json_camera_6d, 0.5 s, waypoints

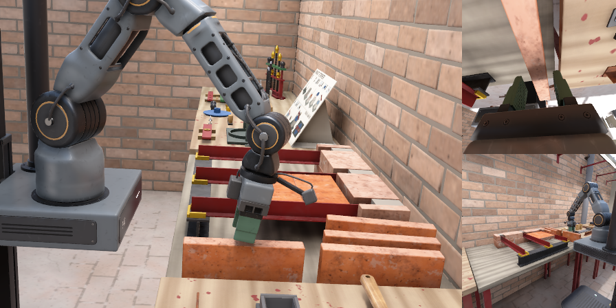R 25 139 1015, -23 94 26, 3 27 -96, 48. Base. Camera 1298, 6 -96 -26
{"arm": {"position": [0.025, 0.139, 1.015], "rotation": [0.972, 0.215, 0.091, 0.031, 0.270, -0.962], "gripper": 0.048}, "base": [0.000, 0.000, 0.000]}

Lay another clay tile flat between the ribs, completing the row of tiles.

{"arm": {"position": [0.025, 0.189, 1.028], "rotation": [0.973, 0.217, 0.083, 0.022, 0.269, -0.963], "gripper": 0.048}, "base": [0.000, 0.000, 0.000]}
